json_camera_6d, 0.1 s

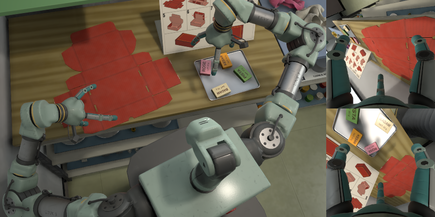R 182 -203 1101, -4 41 91, -88 42 -22, 142, tips 0 -82 147, 71 41 147, -71 41 147. L -233 4 1063, 55 -6 84, -62 64 46, 142, tips 0 82 147, 71 -41 147, -71 -41 147. Base. Camera 1116, 4 -40 -91
{"right": {"position": [0.182, -0.203, 1.101], "rotation": [0.471, 0.814, -0.341, -0.881, 0.416, -0.224], "gripper": 0.142, "thumb": [0.000, -0.082, 0.147], "index": [0.071, 0.041, 0.147], "middle": [-0.071, 0.041, 0.147]}, "left": {"position": [-0.233, 0.004, 1.063], "rotation": [0.562, 0.768, -0.307, -0.622, 0.637, 0.455], "gripper": 0.142, "thumb": [0.000, 0.082, 0.147], "index": [0.071, -0.041, 0.147], "middle": [-0.071, -0.041, 0.147]}, "base": [0.000, 0.000, 0.000]}

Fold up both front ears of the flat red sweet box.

{"right": {"position": [0.182, -0.203, 1.101], "rotation": [0.471, 0.814, -0.341, -0.881, 0.416, -0.224], "gripper": 0.142, "thumb": [0.000, -0.082, 0.147], "index": [0.071, 0.041, 0.147], "middle": [-0.071, 0.041, 0.147]}, "left": {"position": [-0.263, 0.012, 1.070], "rotation": [0.648, 0.709, -0.278, -0.611, 0.702, 0.367], "gripper": 0.142, "thumb": [0.000, 0.082, 0.147], "index": [0.071, -0.041, 0.147], "middle": [-0.071, -0.041, 0.147]}, "base": [0.000, 0.000, 0.000]}
